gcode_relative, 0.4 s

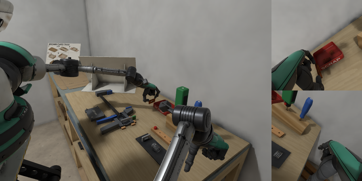R 586 -189 125, 0 0 -100, 98 21 0, 71, tips 15 -12 123, 15 105 124, 7 43 75, -9 40 66, -21 39 59. L 659 298 78, 13 -3 -99, -97 -21 -12, 24, tips 16 -20 106, 16 -74 107, 7 -45 64, -10 -42 58, -21 -41 53. Base. Camera 276 -452 508, 32 86 -40, 94 -35 0

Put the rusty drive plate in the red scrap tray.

T1 G91 G1 X0.0 Y0.0 Z0.0 A0.0 B0.0 C0.0 S70.8
T2 G91 G1 X64.8 Y9.2 Z-6.0 A-0.3 B-2.6 C0.2 S9.7
